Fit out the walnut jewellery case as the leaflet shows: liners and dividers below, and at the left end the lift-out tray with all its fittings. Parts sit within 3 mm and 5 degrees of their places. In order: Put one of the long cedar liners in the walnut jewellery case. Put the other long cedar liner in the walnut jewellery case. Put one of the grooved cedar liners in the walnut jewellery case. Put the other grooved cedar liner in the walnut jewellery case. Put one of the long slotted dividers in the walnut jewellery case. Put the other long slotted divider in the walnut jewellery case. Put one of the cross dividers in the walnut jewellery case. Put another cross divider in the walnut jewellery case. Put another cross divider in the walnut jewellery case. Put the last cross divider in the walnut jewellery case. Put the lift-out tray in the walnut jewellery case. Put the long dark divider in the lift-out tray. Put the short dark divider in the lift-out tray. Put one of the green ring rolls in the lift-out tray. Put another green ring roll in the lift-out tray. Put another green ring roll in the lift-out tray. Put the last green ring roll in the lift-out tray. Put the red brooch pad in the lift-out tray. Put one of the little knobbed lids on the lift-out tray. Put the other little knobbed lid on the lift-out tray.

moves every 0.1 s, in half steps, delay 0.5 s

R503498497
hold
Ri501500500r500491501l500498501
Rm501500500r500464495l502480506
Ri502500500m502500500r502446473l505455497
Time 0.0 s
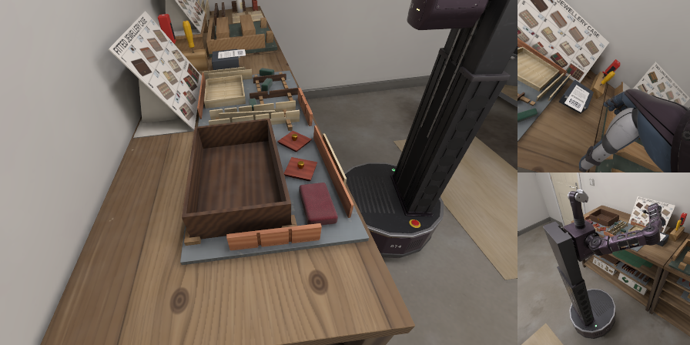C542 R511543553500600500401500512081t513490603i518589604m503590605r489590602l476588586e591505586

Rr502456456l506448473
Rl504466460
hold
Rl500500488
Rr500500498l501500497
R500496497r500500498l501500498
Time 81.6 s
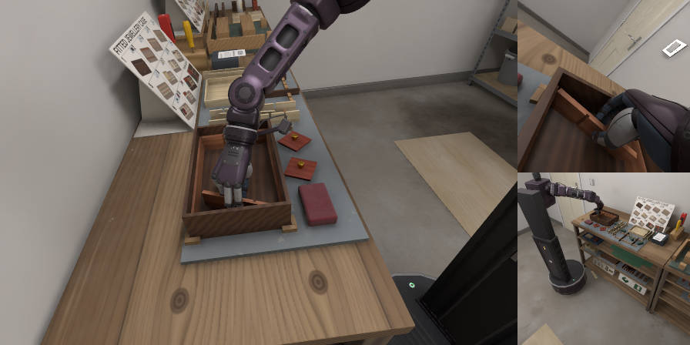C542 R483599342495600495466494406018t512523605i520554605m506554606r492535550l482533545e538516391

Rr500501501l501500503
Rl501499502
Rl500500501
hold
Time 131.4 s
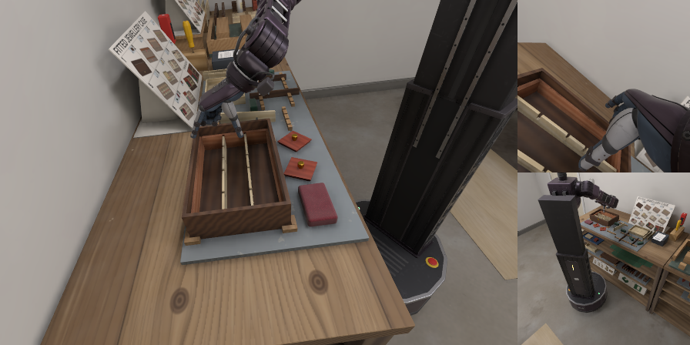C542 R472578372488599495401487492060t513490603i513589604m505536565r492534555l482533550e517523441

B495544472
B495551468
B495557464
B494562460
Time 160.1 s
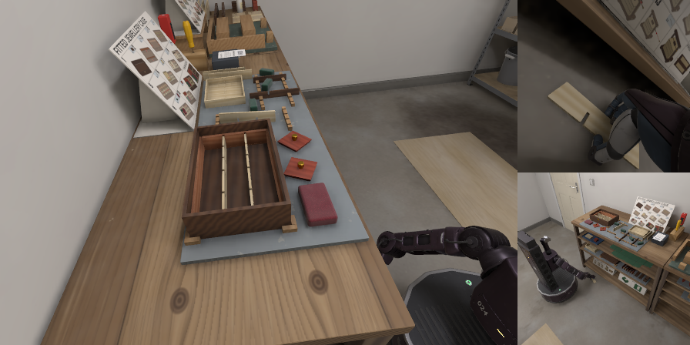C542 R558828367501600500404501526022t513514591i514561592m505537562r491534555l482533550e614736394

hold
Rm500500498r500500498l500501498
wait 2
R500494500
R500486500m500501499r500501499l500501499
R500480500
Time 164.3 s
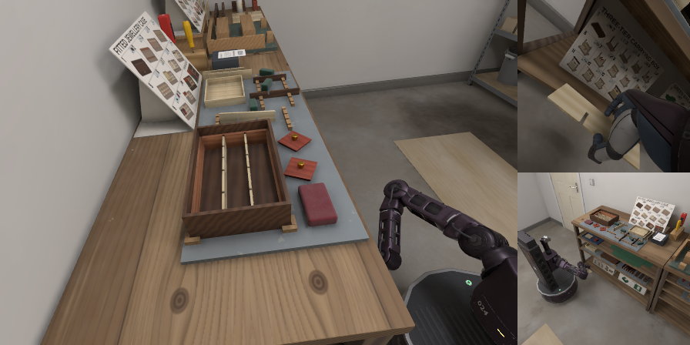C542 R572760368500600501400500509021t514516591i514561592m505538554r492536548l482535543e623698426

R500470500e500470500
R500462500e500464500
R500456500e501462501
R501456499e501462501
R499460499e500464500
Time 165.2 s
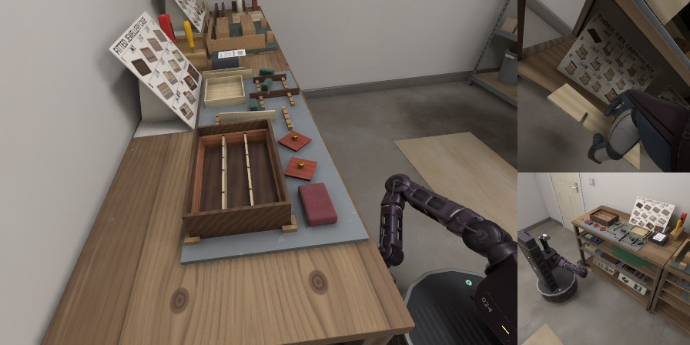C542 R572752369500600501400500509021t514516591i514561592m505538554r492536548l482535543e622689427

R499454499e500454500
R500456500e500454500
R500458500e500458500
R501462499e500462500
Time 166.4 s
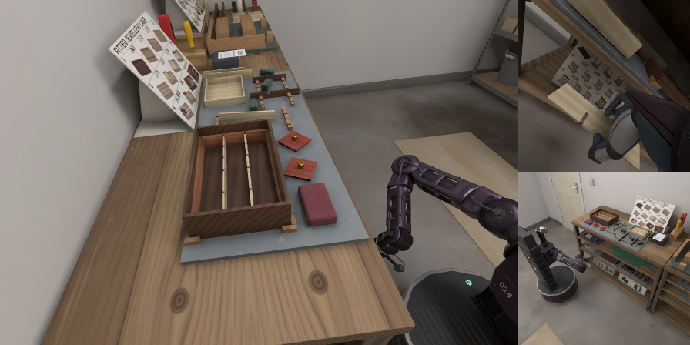C542 R572728369500600501400500509021t514516591i514561592m505538554r492536548l482535543e622666427

R501458499e500458500
R501458499e500460500
R500460497e500462500
R499460499e500460500
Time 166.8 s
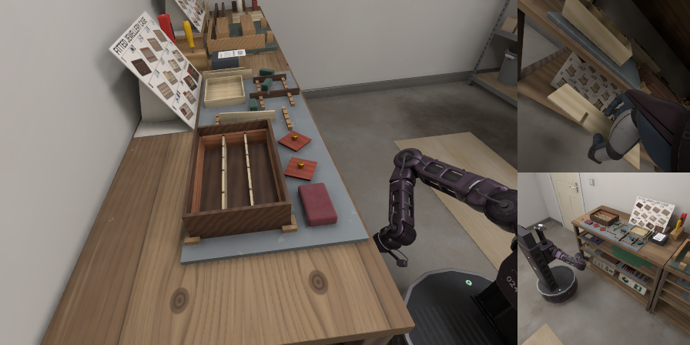C542 R572720368500600501400500509021t514516591i514561592m505538554r492536548l482535543e622658426

R500458500e501458499
R500456500e501456501
R500460500e500460500
R501462499e500462500
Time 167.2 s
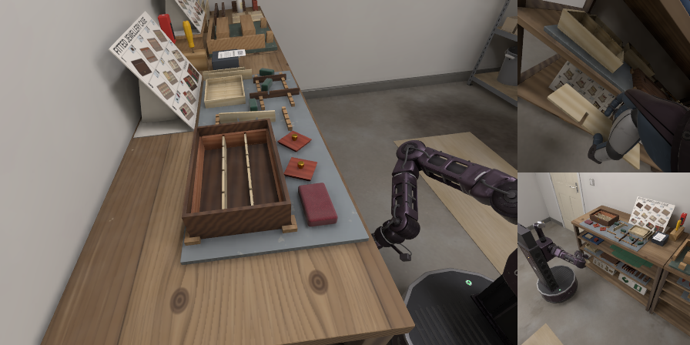C542 R572712369500600501400500509021t514516591i514561592m505538554r492536548l482535543e622650427

R501466499e501464499
R501460499e501458499
R499454499e500454500
R499452499e500454500
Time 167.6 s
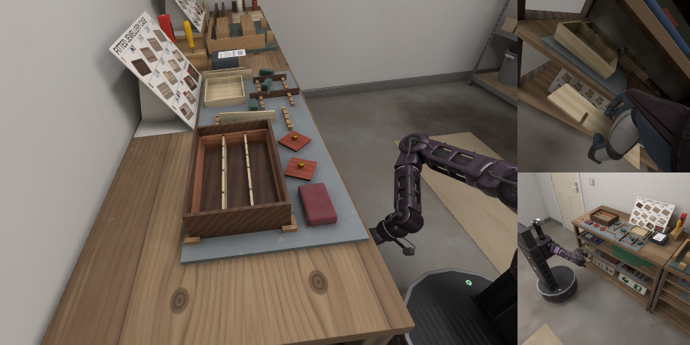C542 R572704369500600501400500509021t514516591i514561592m505538554r492536548l482535543e622642427

R500452500e500454500
R501458499e500458500
R501462499e500460500
R500462497e501462499
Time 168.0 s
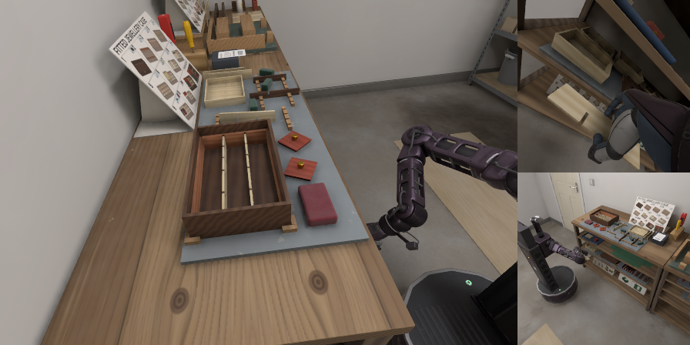C542 R572697369500600501400500509021t514516591i514561592m505538554r492536548l482535543e622635426

R499456499e501456499
R499450499e500450500
R501452499e500450500
R501454499e501452501
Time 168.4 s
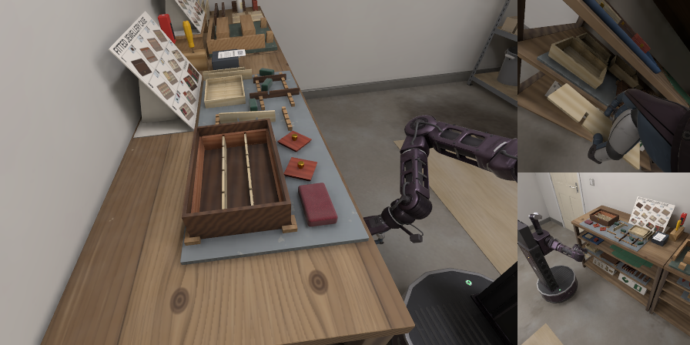C542 R572688369500600501400500509021t514516591i514561592m505538554r492536548l482535543e622626427

R500456500e501454501
R500460500e500458500
R501468499e500464500
R500476497e501472499
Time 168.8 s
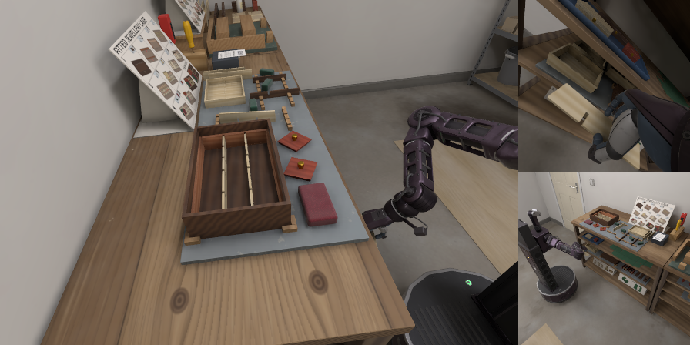C542 R572680369500600501400500509021t514516591i514561592m505538554r492536548l482535543e622618426

R500484497e501482499
hold
hold
R500498500
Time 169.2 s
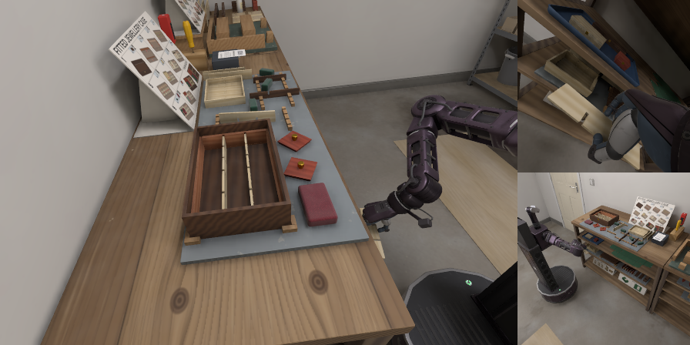C542 R572672369500600501400500509021t514516591i514561592m505538554r492536548l482535543e622609426

hold
hold
hold
hold
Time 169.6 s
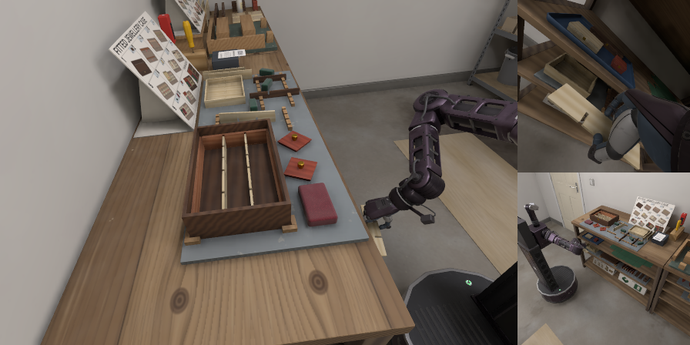C542 R572668368500600501400500509021t514516591i514561592m505538554r492536548l482535543e622605426

R501492499
R501484499t499504498e500484500
R500476497e500474500
R499470499e500466500
R500464497e500462500
R500456500e501456501
R501448499e501452501
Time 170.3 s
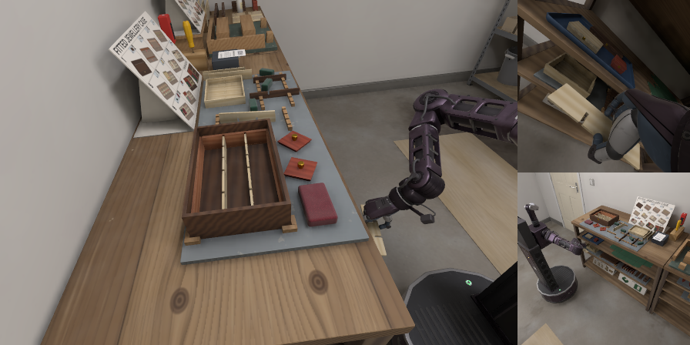C542 R572668369500600501400500509021t514516591i514561592m505538554r492536548l482535543e622604426

R501442499e503450503
R500446497e501452501
R499450499e501452501
R500456500e500454500
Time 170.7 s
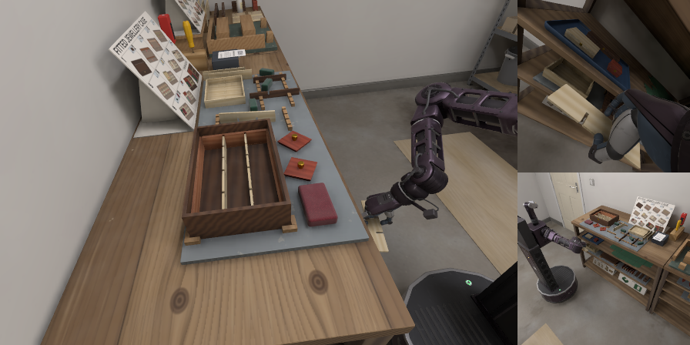C542 R572662369500600501400500509021t514516591i514561592m505538554r492536548l482535543e622599426

R501458499e501456501
R501458499e500456500
R500456497e500458500
R499460499e500460500
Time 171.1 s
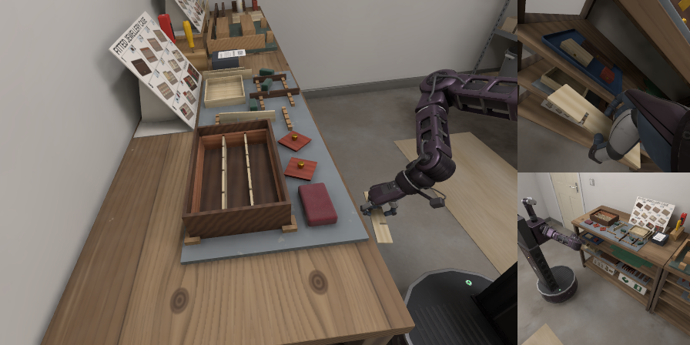C542 R572652369500600501400500509021t514516591i514561592m505538554r492536548l482535543e622590426

R500462497e501462499
R501458499e501456499
R501452499e501452501
R500456500e501456501
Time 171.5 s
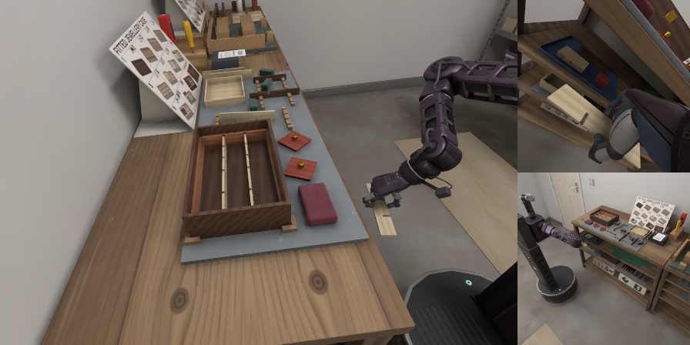C542 R572644369500600501400500509021t514516591i514561592m505538554r492536548l482535543e622582427

R499460499e500460500
R500460497e500460500
R500462497e500460500
R501460499e501458501
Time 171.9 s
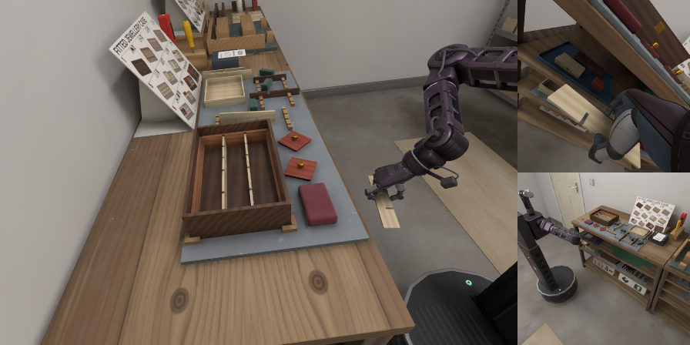C542 R572636369500600501400500509021t514516591i514561592m505538554r492536548l482535543e622574426

R501460499e503460500
R500458497e503458500
R500454497e500454500
R499452499e500452500
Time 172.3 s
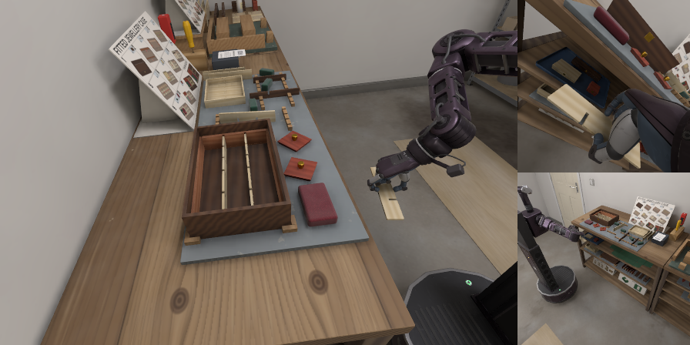C542 R572627369500600501400500509021t514516591i514561592m505538554r492536548l482535543e622565426

R500454500e501452501
R501456499e501454501
R501458499e501456501
R500456497e501458501
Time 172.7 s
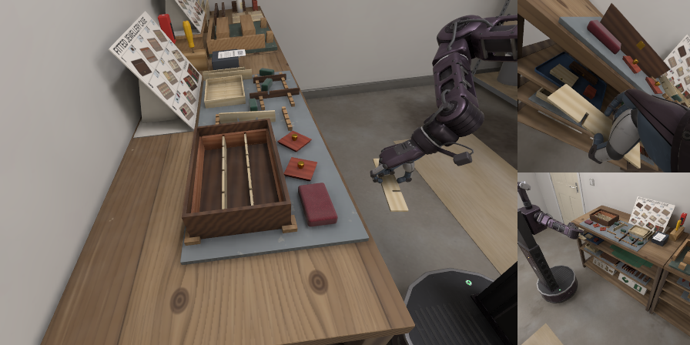C542 R572620369500600501400500509021t514516591i514561592m505538554r492536548l482535543e622558426

R500458497e501458501
R500460497e500458500
R501456499e501456501
R500460497e501460501
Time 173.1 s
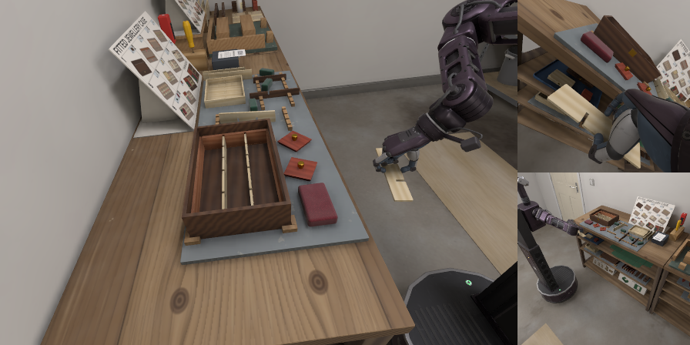C542 R572610369500600501400500509021t514516591i514561592m505538554r492536548l482535543e622547427

R501462499e503460500
R500460497e501456499
R499452499e501450501
R500450497e501450501
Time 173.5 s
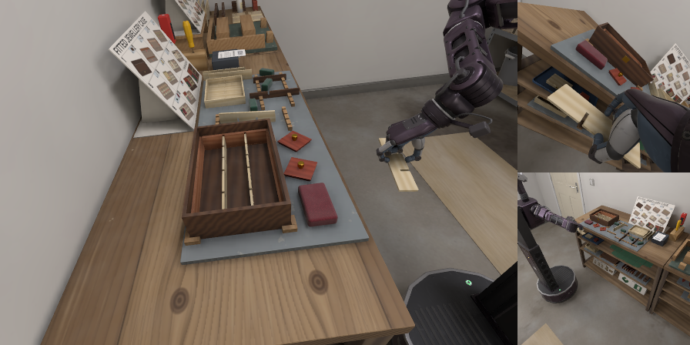C542 R572603369500600501400500509021t514516591i514561592m505538554r492536548l482535543e622541426

R501452499e501452501
R501456499e501456501
R501460499e501460501
R500464497e503462500
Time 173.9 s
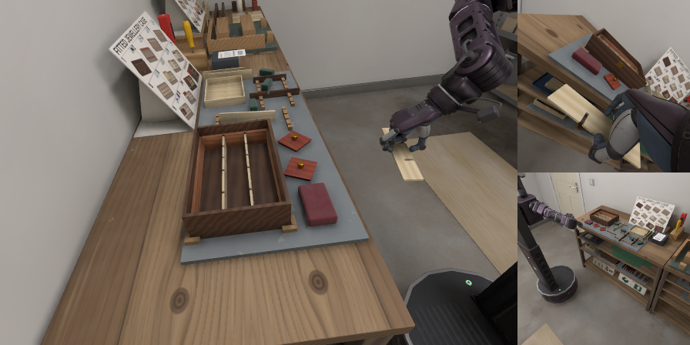C542 R572595369500600501400500509021t514516591i514561592m505538554r492536548l482535543e622533426

R500464497e501460499
R500466497e500458497
R501472499e500464500
R501478499e501474501
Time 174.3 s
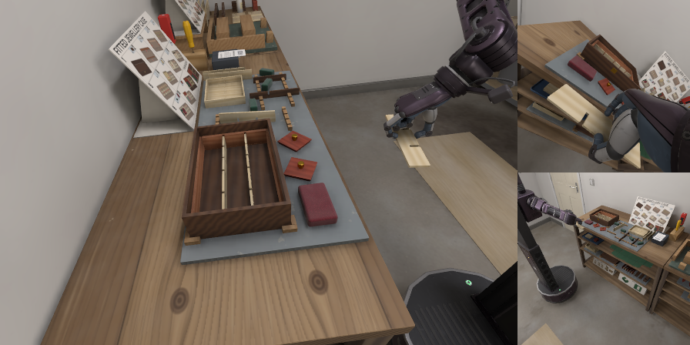C542 R572586369500600501400500509021t514516591i514561592m505538554r492536548l482535543e622524426

R500486500
hold
hold
hold
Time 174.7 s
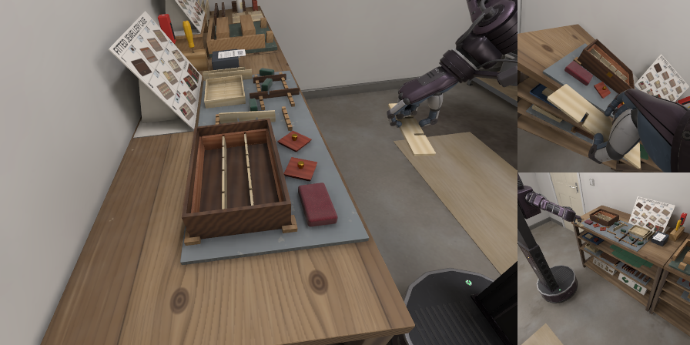C542 R572579369500600501400500509021t514516591i514561592m505538554r492536548l482535543e622517426

hold
R500498497t500503499i500494497 B504496500
B512490499
B522481497
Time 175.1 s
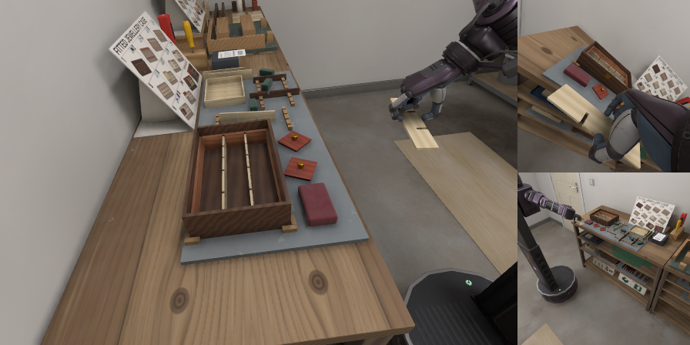C542 R572576369500600501400500509021t514516591i514561592m505538554r492536548l482535543e622513426

B531473496
B539466496
B545461496
B547459495
B549457495
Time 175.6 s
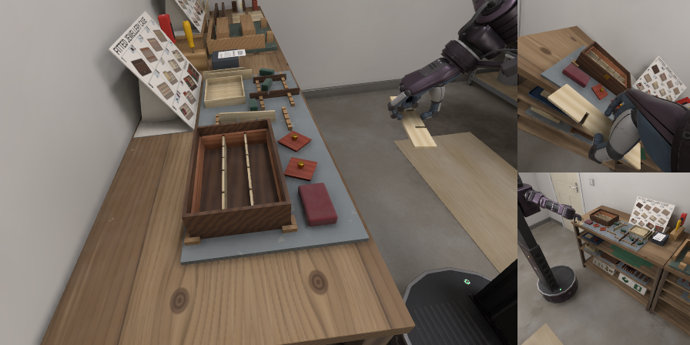C542 R571576370500600501400500509021t514516591i514561591m505538554r492536548l482535543e620513428

B547459495
B545461495
B539466496
B531473497
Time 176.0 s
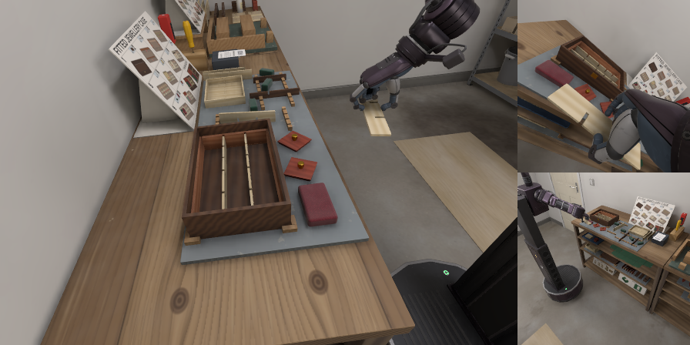C542 R553576383500600500401500510021t514516591i514561591m505538554r492536548l482535543e604513440

B522481498
B513489498
hold
hold
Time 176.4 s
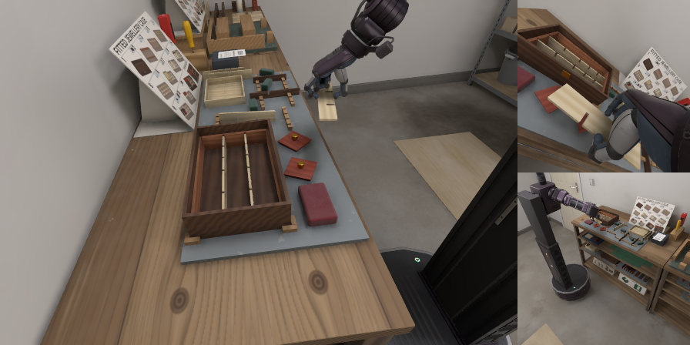C542 R532576400500600501401500512021t514516591i514561591m505538554r492536548l482535543e584513456

hold
hold
hold
R483504494500488500500
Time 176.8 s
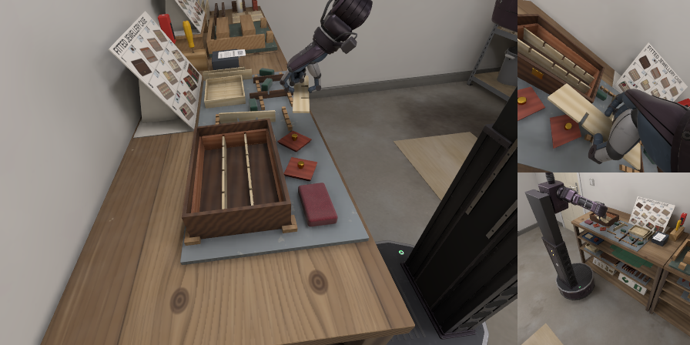C542 R521576408501600500401500512021t514516591i514561591m505538554r492536548l482535543e573514464

R471508483499474499500
R457510474497462500500
R451512474497456500500
R449514474497454500500
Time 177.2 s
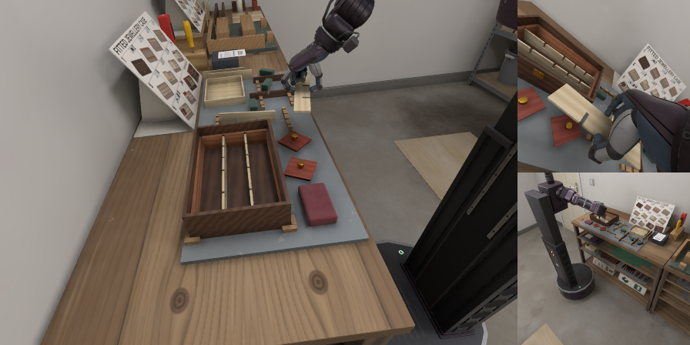C542 R522576408500600501401500513021t514516591i514561591m505538554r492536548l482535543e574513464

R446516474499454499500
R446514474499454499500
R447514473499452499500
R447514473497452500500
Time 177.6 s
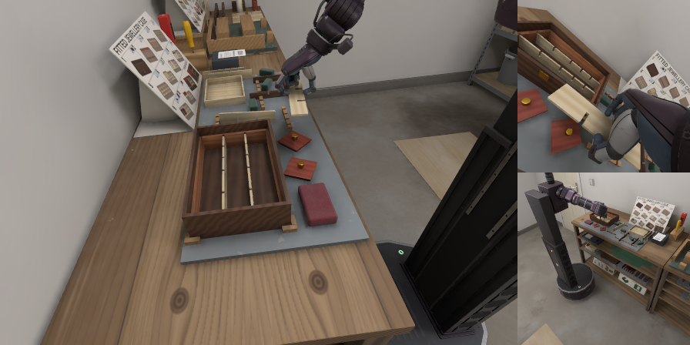C542 R517578406501600500400501498021t514516591i514561591m505538554r492536548l482535543e572514463

R447514473499454499500
R446514474499454499500
R449512474499454499500
R454512477499458499500
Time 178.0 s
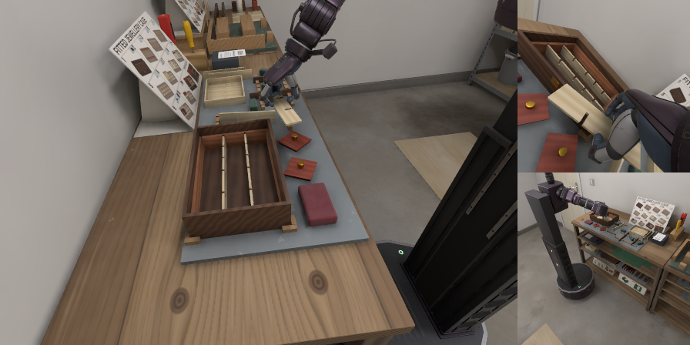C542 R507581401502600499405502468021t514516591i514561591m505538554r492536548l482535543e567516460

R463508480499466499500
R479504486500478500500
R493500493
hold
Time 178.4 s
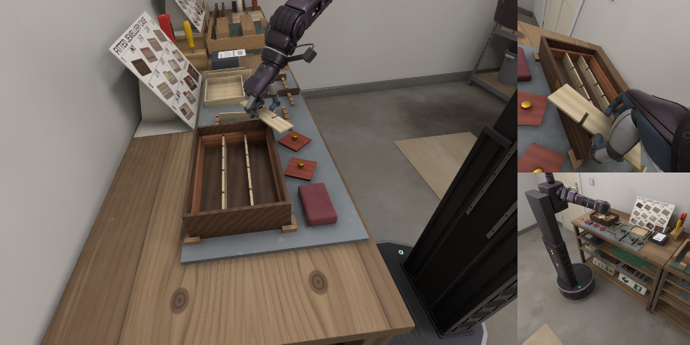C542 R496584396504600499420503440021t514516591i514561591m505538554r492536548l482535543e558517455

hold
hold
hold
hold
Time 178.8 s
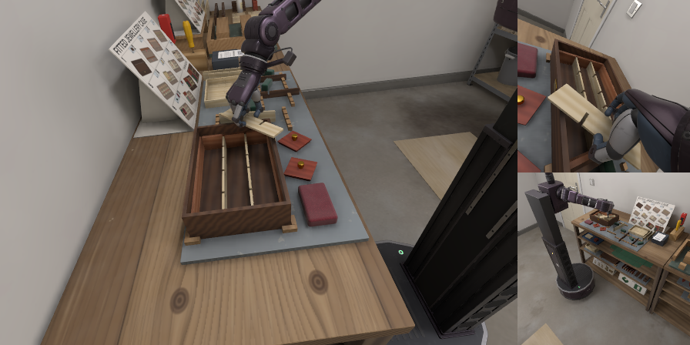C542 R488586393506600499436503424021t514516591i514561591m505538554r492536548l482535543e550518449

hold
hold
R504498496
hold
hold
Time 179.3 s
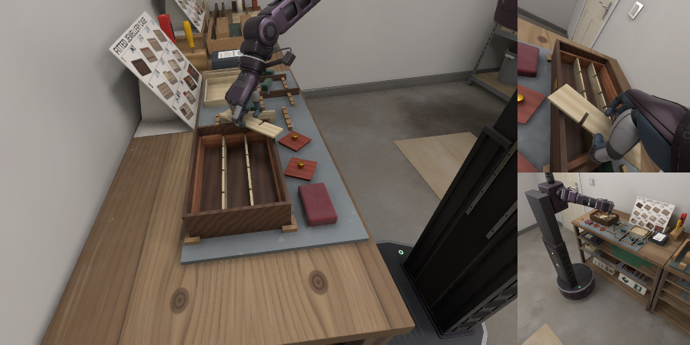C542 R488586393505600499436503423021t514516591i514561591m505538554r492536548l482535543e550518448

R502500496
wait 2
R503510497e499498499
R504522499
R503528497497500500500
R503528497
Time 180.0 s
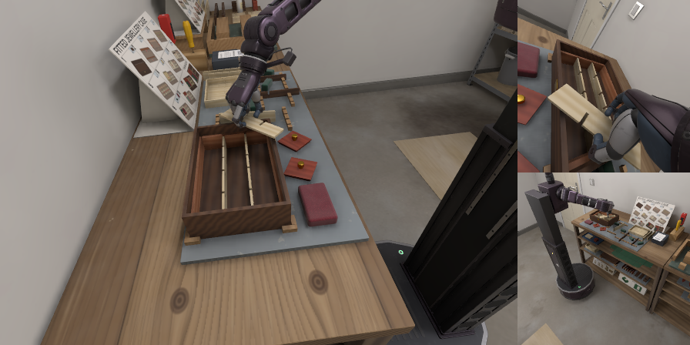C542 R489586392505600499436503423021t514516591i514561591m505538554r492536548l482535543e550518448

R504518496
hold
R503500497
hold
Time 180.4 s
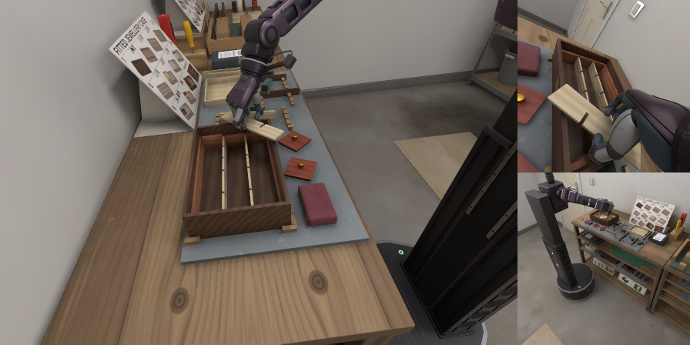C542 R489588392505600499436503423021t514516591i514561591m505538554r492536548l482535543e549519448

hold
Rt499502499i500497499
Rt500501500i500500501
Rt500498500i500502500
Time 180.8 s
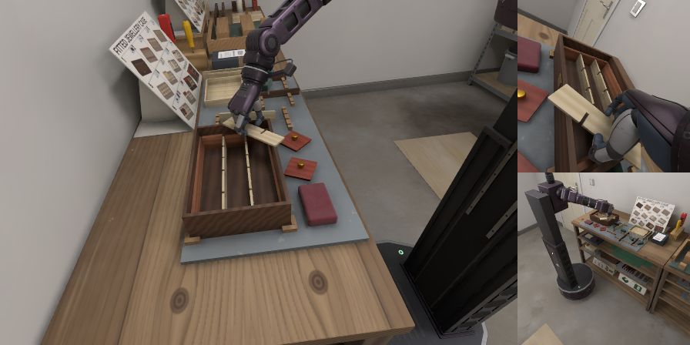C542 R489592392505600498436502423021t514516591i514561591m505538554r492536548l482535543e549521447

Rt499495500i499504500
Rt498492501i499508500m500499502r500500502l500500501
Rt499495500m500499504r500500503l501498502
Rm500499506r500498505l501498503
Rm500500505l500499504
Rm500500504
Rm500500503r500500502l500500503
Rr500500502
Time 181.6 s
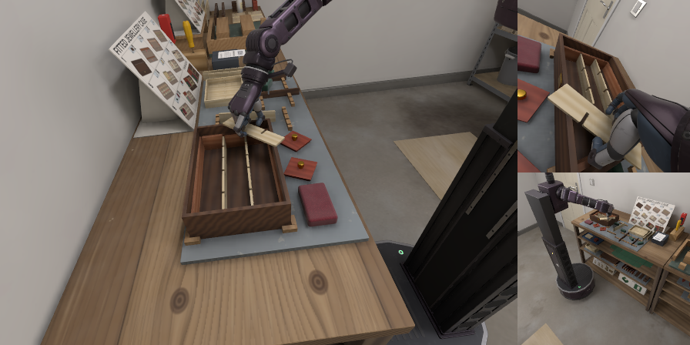C542 R489592392506600498436502423030t513510592i513567591m505537555r492536549l482535544e549521447

hold
Rl500500501
R501496499
R501480499
R501464499
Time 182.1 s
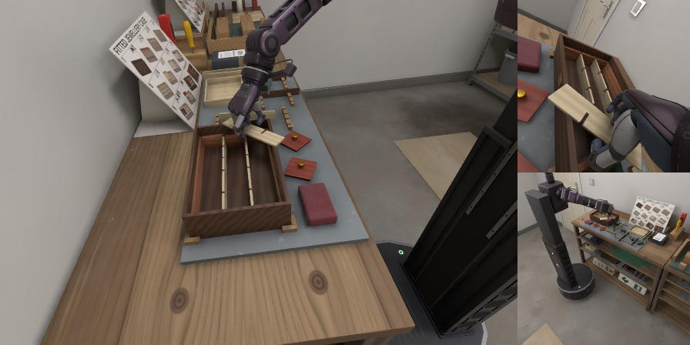C542 R489592392506600498436502423032t513509591i513569591m505537562r492534554l482533549e549521447

R501468499
hold
hold
hold
hold
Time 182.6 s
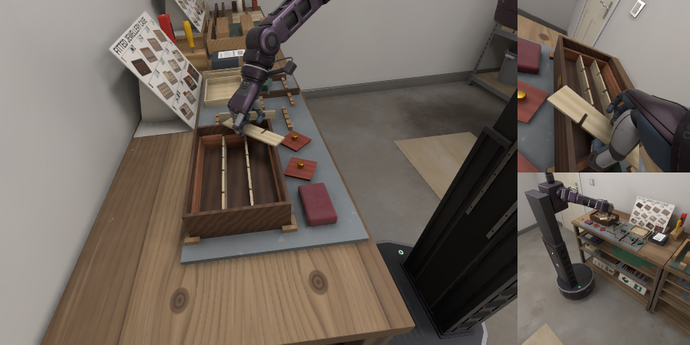C542 R489590392506600498436502423032t513509591i513569591m505537562r492534555l482533550e550520447

Rt501499503i500503505m500500504
Rt502494509i502509511m499504519
Rt501487512i504516512m499524537
Rt499483509i505515507m500544537
Rt501487504i505506503m501544523
Rt500494501i504501501m501532507
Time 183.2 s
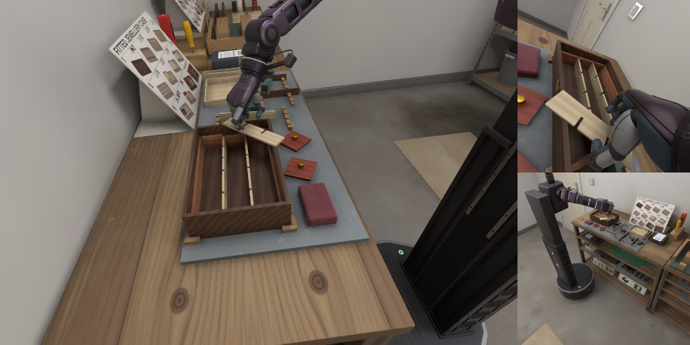C542 R489587392505600498436502423032t513509591i513569591m505537562r492534555l482533550e550518448

Rt499498499i502501500m501516500
hold
hold
Rm500501500
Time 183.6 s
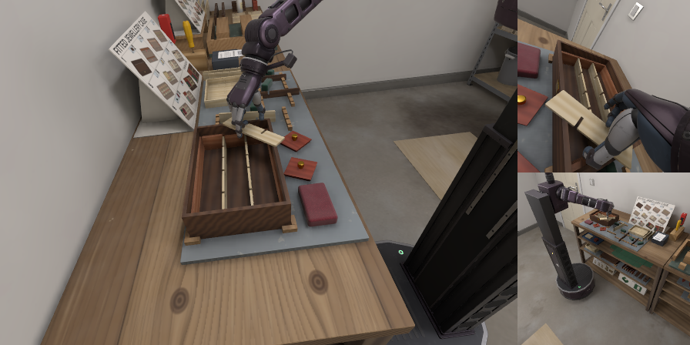C542 R489587392506600498436502423062t514497603i516586604m504556599r492534555l482533550e550518448

R500498494506500497500t500513501i500492500m500491500
R495498488519500485500t500518501i500489500m500488500
R489500483535500473500t500516501i501489500m500488500
R483500475552498462500t500514500i501490499m500488500
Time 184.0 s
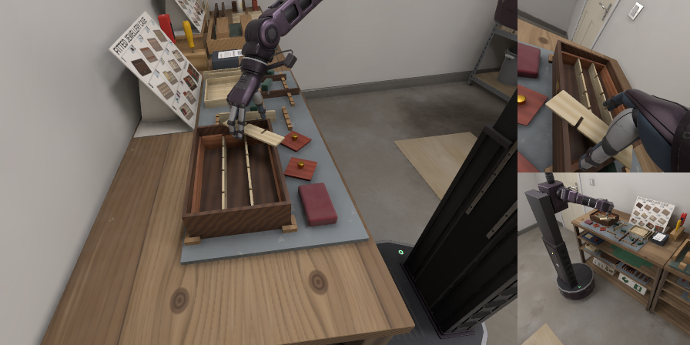C542 R489587392506600498436502423081t513490603i519587605m505589605r492534555l482533550e550518448

R481502474562498456500t500514500i500488500m500488500
R480500472565498453500i500488500m500488500e408478359
R484500474560498455500t500504500i500489500m500488500e421476347
R487498480551498464500t500502500i500495500m500495500e442480352
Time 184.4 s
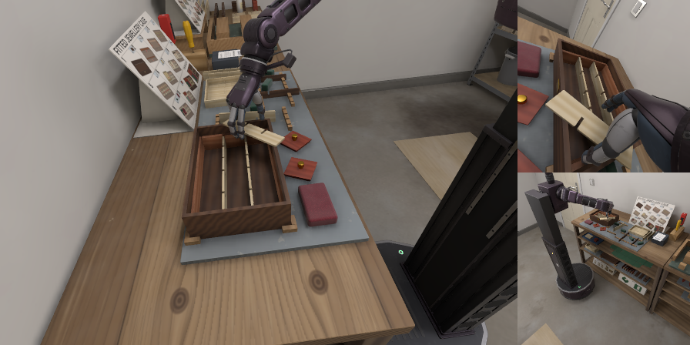C542 R489587392509600502437507423068t513500604i519579606m505582605r492534555l482533550e548518447

R492498486539498475500t500502500i500496500m500495500e466492376
R496498490t500503500m500499500l500500499
R500498494507500496500t500499500i500499500l501500500
R503500500501500499500t500502500i500498500m500498500
